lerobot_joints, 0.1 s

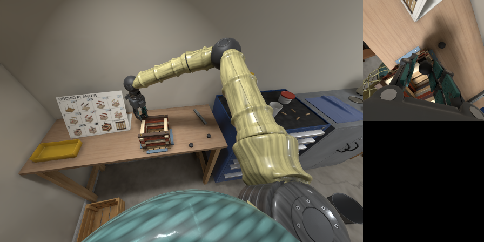R joints 106 28 59 91 104 67 -146, 807 -88 183, 0 0 -100, 38 -92 0, 40. Torso joints 793. Base. Head -27 46. Camera 122 -37 783, 62 -32 -72, -45 -89 0
{"j1.pos": 105.9, "j2.pos": 28.2, "j3.pos": 59.2, "j4.pos": 91.4, "j5.pos": 104.5, "j6.pos": 67.1, "j7.pos": -146.0, "grip.pos": 35, "t1.pos": 793.0, "forward.pos": 0.0, "left.pos": 0.0, "turn_left.pos": 0.0, "pan.pos": -27.0, "tilt.pos": 46.0}

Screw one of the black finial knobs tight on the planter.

{"j1.pos": 105.8, "j2.pos": 28.3, "j3.pos": 59.1, "j4.pos": 91.0, "j5.pos": 104.6, "j6.pos": 67.1, "j7.pos": -145.4, "grip.pos": 0, "t1.pos": 793.0, "forward.pos": -0.2, "left.pos": 0.0, "turn_left.pos": 0.0, "pan.pos": -27.0, "tilt.pos": 46.0}
